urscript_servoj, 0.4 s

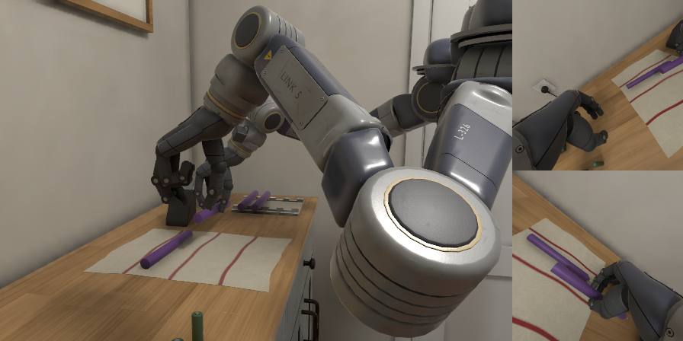R joints 31 67 -75 94 38 -84 54, 561 -97 955, -1 0 -100, 100 1 -1, 16, tips 15 30 125, 24 61 125, 6 61 125, -10 42 56, -22 42 51. L joints 59 69 -61 117 58 -94 43, 469 224 1047, 0 -10 -99, -100 -1 0, 29, tips 15 -25 124, 24 -68 126, 7 -69 125, -10 -40 66, -22 -39 60. Torso joints 576. Base. Camera 240 751 1178, 25 -96 -16, -97 -25 0
servoj([0.5347, 1.1754, -1.3067, 1.6442, 0.6552, -1.4650, 0.9431]) # right
rq_move(212) # right
set_thumb([0.015, 0.030, 0.125]) # right
set_index([0.024, 0.061, 0.125]) # right
set_middle([0.006, 0.061, 0.125]) # right
set_ring([-0.010, 0.042, 0.056]) # right
set_little([-0.022, 0.042, 0.051]) # right
servoj([1.0368, 1.2016, -1.0578, 2.0342, 1.0079, -1.6450, 0.7477]) # left
rq_move(178) # left
set_thumb([0.015, -0.025, 0.124]) # left
set_index([0.024, -0.068, 0.126]) # left
set_middle([0.007, -0.069, 0.125]) # left
set_ring([-0.010, -0.040, 0.066]) # left
set_little([-0.022, -0.039, 0.060]) # left
set_torso([0.576])
set_base([0.000, 0.000, 0.0000])

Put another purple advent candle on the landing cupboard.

servoj([0.2946, 1.1884, -1.3137, 1.4906, 0.5885, -1.4628, 1.0679]) # right
rq_move(251) # right
set_thumb([0.015, 0.045, 0.121]) # right
set_index([0.023, 0.055, 0.123]) # right
set_middle([0.006, 0.054, 0.123]) # right
set_ring([-0.010, 0.043, 0.056]) # right
set_little([-0.021, 0.042, 0.051]) # right
servoj([1.0377, 1.2001, -1.0584, 2.0356, 1.0074, -1.6446, 0.7480]) # left
set_index([0.024, -0.069, 0.126]) # left
set_ring([-0.010, -0.041, 0.066]) # left
set_little([-0.022, -0.039, 0.059]) # left
set_base([0.000, 0.000, 0.0001])
